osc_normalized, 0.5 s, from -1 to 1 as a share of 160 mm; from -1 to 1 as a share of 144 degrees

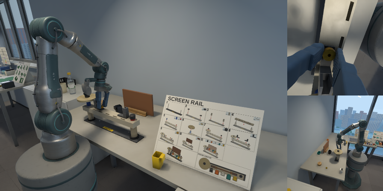R 325 151 141, -19 -3 -98, -97 -17 19, 24. Base. Camera -81 -910 588, 55 77 -34, 80 -60 -7

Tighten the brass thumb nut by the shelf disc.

[0.040, 0.072, -0.001, 0.000, 0.001, -0.438, 0.68, 0.000, 0.000, 0.000]
